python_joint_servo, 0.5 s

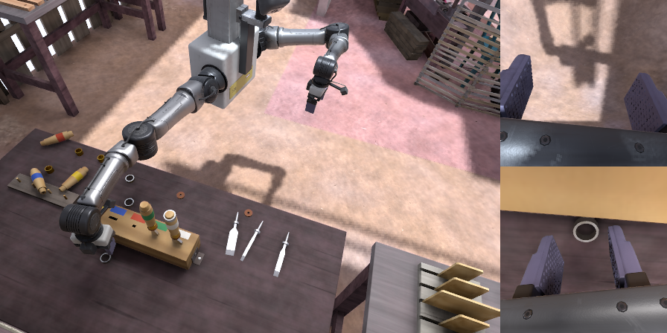R joints 19 97 -15 24 88 -98 -4, 146 -918 63, -1 0 -100, 90 44 0, 47. L joints 104 18 -85 103 105 -96 86, 448 3 108, 0 0 -100, 0 -100 0, 94. Torso joints 93. Base. Camera 678 -1064 983, -26 56 -79, 87 49 6
right.servo_j([0.325, 1.688, -0.254, 0.414, 1.545, -1.708, -0.075])
right.gripper.move(0.047)
left.servo_j([1.811, 0.319, -1.489, 1.792, 1.829, -1.670, 1.496])
left.gripper.move(0.094)
torso.move(0.093)
base.move(0.000, 0.000, 0.000)

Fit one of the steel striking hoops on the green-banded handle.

right.servo_j([0.518, 1.688, -0.527, 0.457, 1.621, -1.661, -0.044])
